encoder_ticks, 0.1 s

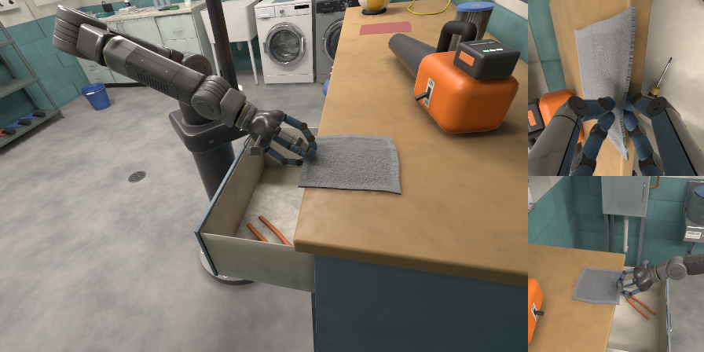R joints 75 55 82 126 134 -8 26, 546 98 246, 59 59 -55, -77 23 -59, 14, tips 0 -13 147, 18 4 148, 4 17 148, -13 0 147. Camera 979 -210 624, -71 31 -63, 49 86 -13
2900,2672,2979,3477,3571,1956,2343,14,0,-13,147,18,4,148,4,17,148,-13,0,147

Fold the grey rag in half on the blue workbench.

2892,2674,2978,3473,3571,1966,2343,3,0,-13,147,7,-3,144,-3,7,144,-14,0,147
